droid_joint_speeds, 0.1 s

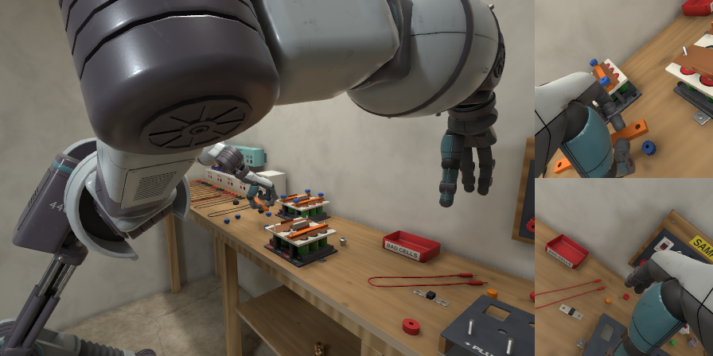R joints 58 118 -21 103 115 -54 2, 583 -636 312, 0 0 -100, 100 0 0, 119, tips 21 -14 152, 30 130 154, 6 130 155. L joints 145 48 -113 132 54 -66 82, 643 84 94, 7 2 -100, -97 22 -6, 4, tips 24 -40 132, 27 -73 135, 9 -55 79. Torso joints 347. Base. Camera -54 -834 464, 60 77 -20, 78 -62 -3

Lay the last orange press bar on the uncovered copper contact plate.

[0.00, 0.00, -0.01, 0.01, 0.00, 0.01, 0.01, 0.00, 0.000, 0.000, 0.000, 0.000, 0.000, 0.000, 0.000, 0.000, 0.000, 0.00, -0.05, 0.05, -0.07, 0.26, 0.62, -0.86, 1.00, 0.000, 0.000, 0.000, 0.000, 0.000, 0.000, 0.000, 0.000, 0.000, 0.005, 0.000, 0.000, 0.00]
